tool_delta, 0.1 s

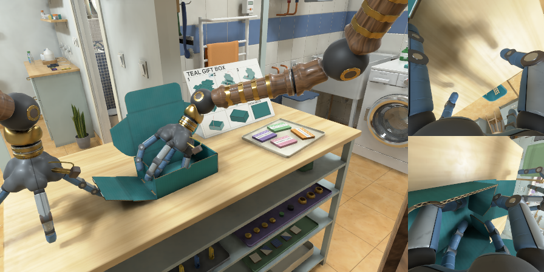R -181 476 700, -59 69 -41, -81 -50 31, 68, tips 0 -43 179, 45 0 179, 0 44 178, -44 0 179. L -430 473 525, -7 100 -5, 59 0 -81, 150, tips 0 85 179, 143 0 160, 0 -85 179, -146 0 157. Base. Camera 1377, -2 44 90, 100 4 0

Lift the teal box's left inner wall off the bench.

R498498503500500499507t500493502i498499500m499499501r497499501 L523500491500511500499t500501500i504500497m500500500r500500500 B500500500
